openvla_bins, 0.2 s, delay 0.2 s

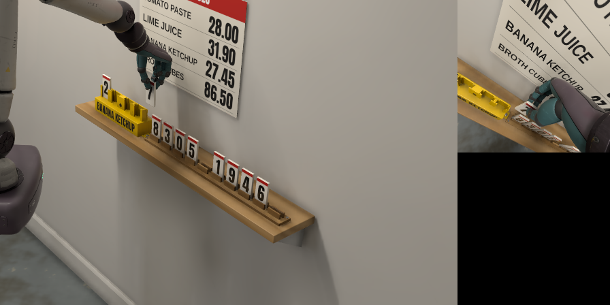R -205 -184 1858, -6 88 47, 73 -28 62, 4, tips 16 35 124, 24 55 125, 6 54 125, -10 41 64, -21 39 58. Camera 1737, 8 -88 -47

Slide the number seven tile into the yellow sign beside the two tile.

106 117 148 128 128 127 4 128 128 128 128 128 128 128 128 128 128 128 128 128 128 128
